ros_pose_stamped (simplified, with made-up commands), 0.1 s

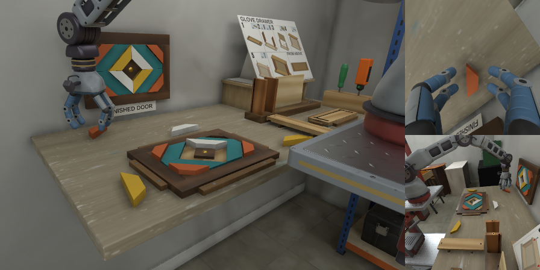R 919 290 43, 3 -2 -100, 72 70 1, 58, tips 18 -37 147, 18 37 147, -18 36 147, -18 -37 146. Camera 158 526 287, 71 -62 -34, -64 -76 4
pose: {position: {x: 0.9192, y: 0.2903, z: 0.0429}, orientation: {x: 0.390, y: 0.921, z: -0.004, w: 0.018}}
gripper: {position: 0.0582}
thumb: {thumb_x: 0.0180, thumb_y: -0.0372, thumb_z: 0.1468}
index: {index_x: 0.0184, index_y: 0.0371, index_z: 0.1466}
middle: {middle_x: -0.0184, middle_y: 0.0364, middle_z: 0.1465}
ring: {ring_x: -0.0184, ring_y: -0.0367, ring_z: 0.1464}

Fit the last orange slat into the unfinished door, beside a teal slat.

pose: {position: {x: 0.9343, y: 0.2745, z: 0.0439}, orientation: {x: 0.398, y: 0.917, z: 0.002, w: 0.004}}
thumb: {thumb_x: 0.0180, thumb_y: -0.0373, thumb_z: 0.1467}
index: {index_x: 0.0184, index_y: 0.0372, index_z: 0.1465}
middle: {middle_x: -0.0184, middle_y: 0.0368, middle_z: 0.1466}
ring: {ring_x: -0.0184, ring_y: -0.0367, ring_z: 0.1461}
